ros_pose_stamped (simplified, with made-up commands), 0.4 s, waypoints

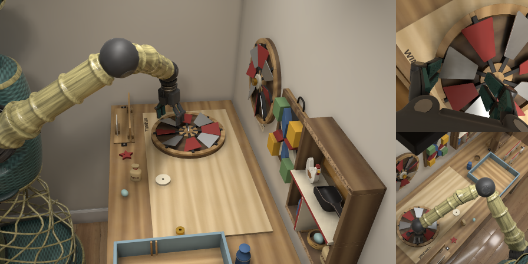R 735 -3 71, 5 1 -100, 60 -80 2, 91. Camera 304 -1478 1065, 29 77 -57, 94 -33 4
pose: {position: {x: 0.7354, y: -0.0030, z: 0.0714}, orientation: {x: 0.948, y: 0.318, z: 0.028, w: 0.003}}
gripper: {position: 0.0907}

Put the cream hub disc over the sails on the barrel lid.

pose: {position: {x: 0.7082, y: -0.0831, z: 0.0957}, orientation: {x: 0.848, y: 0.510, z: 0.137, w: 0.050}}
